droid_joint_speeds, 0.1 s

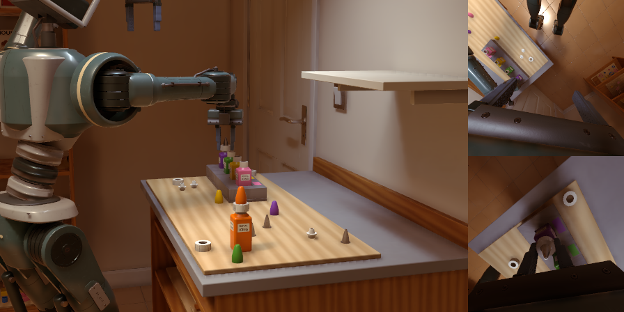R joints 89 14 -90 53 -91 89 6, 600 -112 981, 0 0 -100, 55 -84 0, 32. L joints 156 5 -130 63 -23 104 -139, 412 60 1359, 0 0 -100, 0 100 0, 110. Torso joints 425. Base. Camera -931 -1433 1320, 75 63 -18, 64 -77 0

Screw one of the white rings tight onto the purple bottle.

[0.00, 0.01, 0.00, 0.00, 0.00, 0.00, 0.53, 0.78, 0.00, 0.00, 0.00, 0.00, 0.00, 0.00, 0.00, 0.00, 0.000, 0.000, 0.000, 0.00]
